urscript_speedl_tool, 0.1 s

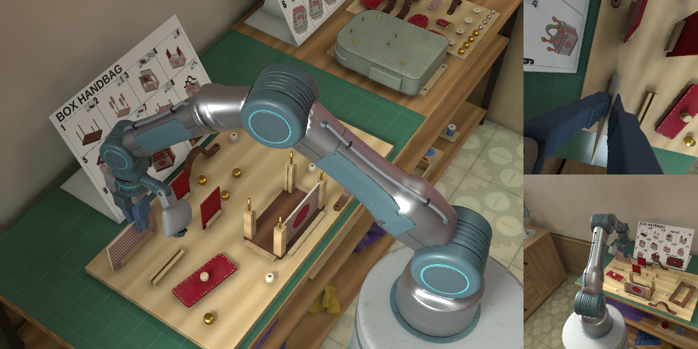R -262 1317 978, 0 100 0, 82 0 -58, 3. Camera 1404, 0 76 65, 100 0 0

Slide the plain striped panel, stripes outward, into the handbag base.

speedl(in_tool([-0.001, -0.004, -0.095, -0.01, 0.01, 0.09]), a=5)
rq_move(255)
